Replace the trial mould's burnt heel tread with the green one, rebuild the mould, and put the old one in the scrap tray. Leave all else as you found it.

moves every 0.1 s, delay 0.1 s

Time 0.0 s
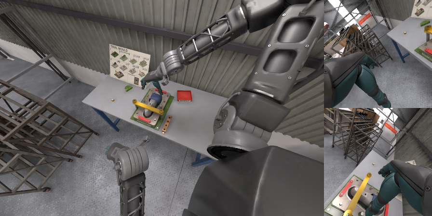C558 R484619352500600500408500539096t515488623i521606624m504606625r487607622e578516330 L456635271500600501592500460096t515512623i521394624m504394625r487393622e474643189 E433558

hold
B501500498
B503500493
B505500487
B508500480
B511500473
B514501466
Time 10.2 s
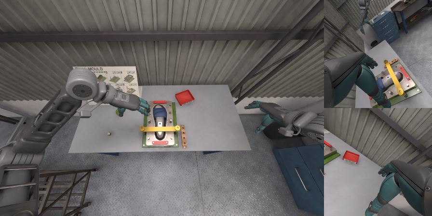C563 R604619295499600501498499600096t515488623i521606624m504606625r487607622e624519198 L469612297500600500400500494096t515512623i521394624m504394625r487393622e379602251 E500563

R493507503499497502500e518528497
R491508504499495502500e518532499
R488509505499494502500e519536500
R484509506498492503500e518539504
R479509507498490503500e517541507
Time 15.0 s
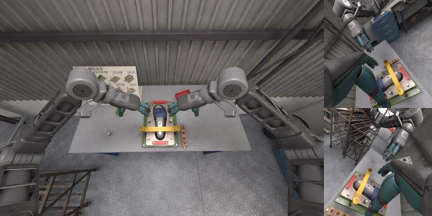C563 R523612297500600500400500504096t515488623i524605624m506606625r490540571e618596255 L469612297500600500400500494096t515512623i524395624m506394625r490459566e379602251 E500563

hold
R500505500e500504500 L500505500e500505499
R500512500e500512500 L500512500e500513499
R500520499e500519500 L500520500e500519499
R500525499e500522499 L500525500e499522498
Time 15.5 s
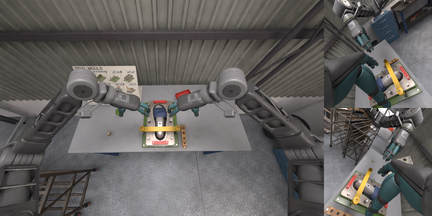C563 R523612297500600500400500504096t515488623i524605624m506606625r490540567e618596254 L469612297500600500400500494096t515512623i524395624m506394625r490459566e379603250 E500563

R500524500e500521499 L500524500e499521498
R500519500e500519500 L500519500e499519499
R500518500e500518500 L500518500e500519500
R500518500e500518501 L500518500e500519500
R500518500e500519501 L500519499e500519500
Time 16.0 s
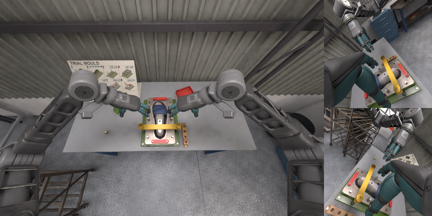C563 R523614297500600500400500504096t515488623i524605624m506606625r490540567e618597254 L469614297500600500400500494096t515512623i524395624m506394625r490459566e379603250 E500563

R500519500e500520501 L500519500e500520500
R500518500e500520501 L500518500e500520501
R500513500e499517502 L500512500e500517502
L500505500
hold
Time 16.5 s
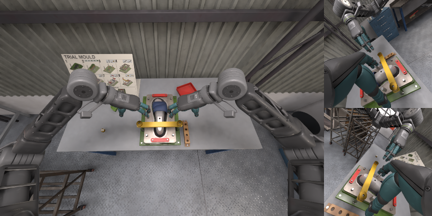C563 R523612297500600500400500504096t515488623i524605624m506606625r490540567e618596254 L469612297500600500400500494096t515512623i524395624m506394625r490459566e379602251 E500563

hold
hold
hold
R500510499t500506501i500491501m500493500 L500510499t500494501i500509501m500507500
R500520499t500512501i500485501m500488500 L501520499t500488501i500515501m500512500
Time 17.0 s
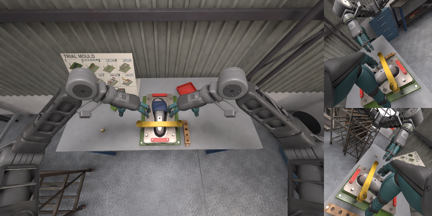C563 R523612297500600500400500504096t515488623i524605624m506606625r490540567e618596255 L469612297500600500400500494096t515512623i524395624m506394625r490459566e379602251 E500563

R500526497t500512501i500486501m500488500 L501526497t500488501i500514501m500512500
R500528498t500513500i500489500m500488500 L500528497t500487500i500511500m500512500
R499529498t500511500i500496500m500488500 L500529497t500489500i500504500m500511500
R499528498500499499500t500510500i500491500m500488500 L500528498t500490500i500509500m500512500
R500524498i500495500 L500524499i500505500
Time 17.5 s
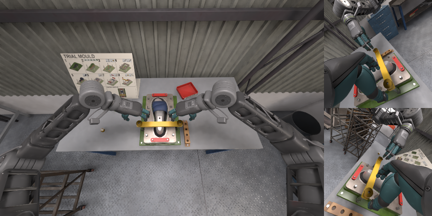C563 R523625296500600500400500505068t515505624i524587626m506589625r490540567e619601250 L469625296500600500400500494068t515495624i524413626m506411625r490459566e378607246 E500563

R500519500t501517499i499492500m500494499r500500498 L500520500t501484499i499508500m500506499r500500499
R500517500t500504500i500496500m501496500r500500499 L500516500t500496500i500504500m500504500r501500500
R500514500t500503500i500496500 L500514500t500497500i500504500
R500511500t501518496i500488498m500489498r500500499 L500511500t501482497i500512498m500512498r500500499
R500508501t500501500i500499500m500499500r500500501 L500508500t500499500i500501500m500501500r500501500
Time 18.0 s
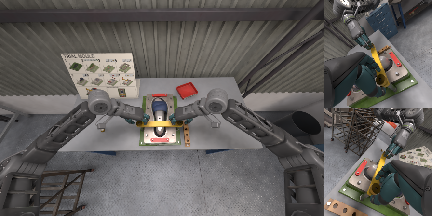C563 R522636296501600500400501503047t515516624i524579626m507579625r490541565e619604248 L469636295500600500400500494048t515484624i524421626m506421625r490459566e377610242 E500563

R500507501t500497500 L500507500t500503500
R500506500t499489502 L500507500t499511501r500500501
R500506499i500506501 L500506499500499500500i500494501
Rt500498501 Lt500502500i500493501m501498501
Ri500507501m500503501 Li500492501m501497501
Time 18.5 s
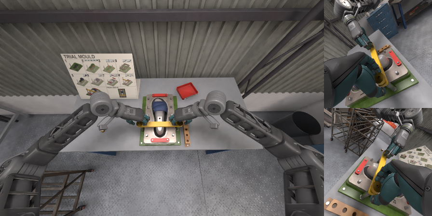C563 R522638296500600500400500504044t515515625i523573625m506576625r490541566e619605247 L469638296501600500400501494043t515484624i523428625m506424625r490460566e377610241 E500563

Rt500501500i501508501 L500506499i501491501
Ri501509500m500503501 Li501490501
R501504498i501510500 L500504498i501490501m500497501
R501500498m500503501 L500500498
R500497498t500505500i500500501m500500501 L500497498t500497500i500499500m500500501
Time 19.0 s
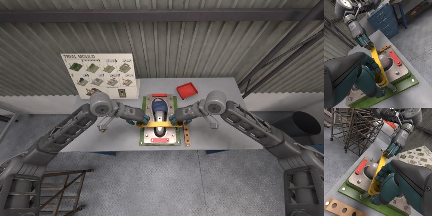C563 R522638296499600500400499503047t515516625i524578625m506577625r490541566e619605247 L469638296501600500400501493046t515484624i524423625m507423625r490460566e377610241 E500563

Rt501515497i499490500m500495499r500500498 Lt501487499i499510499m500506499r500500498
Rt502527493i498483498m500487496r500500497 Lt502474495i498518498m499513497r500500497
Rt500498500i500497500m500499500r500499500 Lt503466489i498520496m499517494r500500497
R500499500t499491501r500500501 Lt499509501i501497501m500497501r500500502
Rt499488502i501506501m500506502r500500502 Lt499513502i501492501
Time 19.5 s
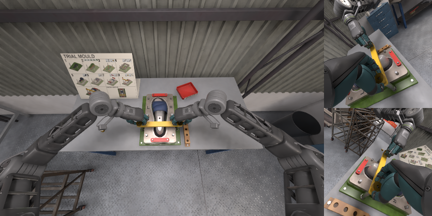C563 R523638296501600500400501504027t516528623i523569624m506570623r490540564e619605248 L469637295500600500400500493024t516471623i523431624m506433623r490460564e377610241 E500563

Rt499494500 Lt499515502i501492501m501490503
Rt500499500 Lt500508501i500496500m500496501
Rt500507500i500495500m500495500 Lt500493500i500505500m500505500
Rt500506500 Lt501491500i500505500m500505500
Rt500505500 Li500505500m500506500
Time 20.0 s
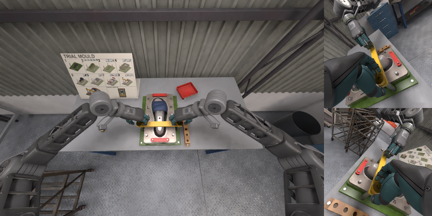C563 R523637296501600500400501504041t515519624i524575625m506575625r490540566e619605248 L469637295500600500400500493044t515483625i524424625m506425626r490460566e377610241 E500563

Rt500504500i500495500m500495500 Lt500494500i500505500m500505500
Rt500504500i500495500m500495500 Lt500495500i500505500m500505500
Rt500504500i500495500 Lt500495500i500505500m500506500
Rt500504500i500495500m500495500 Lt500500499m500506500
Rt500499500i500495500m500501500 Lt500496499m500502499
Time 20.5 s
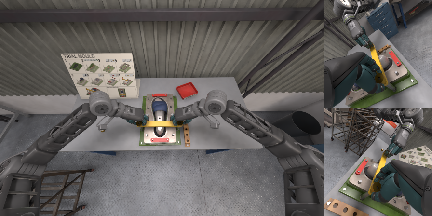C563 R523637296501600500400501504027t515525625i524567625m506567625r490540566e619605248 L469637295500600500400500493026t515474625i524432626m506433626r490460566e377610241 E500563

Rt501511497i499495498m500495498r500500499 Lt501482495i499509498m499507497r500500498
Rt502524492i498490496m499489495r500500497 Lt503469489i498514495m499512494r500500497
Rt503532488i498486495m499485494 Lt504464485i497518494m499516493
Rt503529489r500500497 Lr500500497
Rt503529489r500500497 Li497518494m500516493r500500497
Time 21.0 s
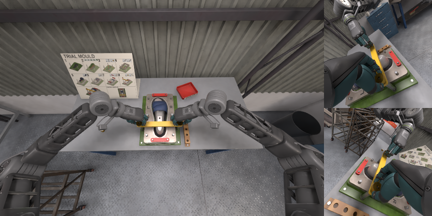C563 R523637296501600500400501504022t516528624i524564625m506566625r490540563e619605248 L469637295500600500400500493021t514471624i524433625m506435625r490460564e377610241 E500563

Rt502529489i497486495m500485494
Rt502530488r500500497 Lr500500497
hold
Rt503531488i498485495r500501497
R500500501500497500500t503532487i498484495m499484494r500501497 L500499500500497500500t506466486r500499497
R500500501500489500500t503533486m499484493 L500499500500488500500
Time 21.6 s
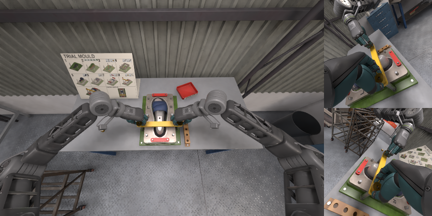C563 R523637296501600500400501503022t516528624i524564625m506566625r490541558e619605248 L469637295500600500400500493021t514471624i523433625m506435625r490459559e377610241 E500563

R500500500500478500500i497484494r500501498 L500500500500479500500
R500500500500465500500 L500500500500473500500r500499499
R500500501500457500500 L500500499500470500500
R500500501500453500500 L500500499500471500500
R500500501500452500500 L501500499500473500500
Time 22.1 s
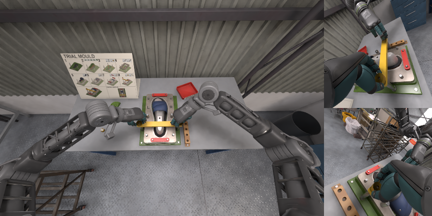C563 R523637296500600500414500448022t516528624i524564625m506565625r490542556e611606255 L469637295500600500413500451021t515471624i523433625m507435625r490458556e374609237 E500563

R500500500500452500500e468490529 L501500500501475500500
R500500500499452499500t501532487r500501500e473474531 L501500500501476500500
R500500500499452499500e476463531 L501500500500475500500
R500500501500457500500e479461526 L501500500500473500500
R501500500500467500500e484467518 L501500499500470500500
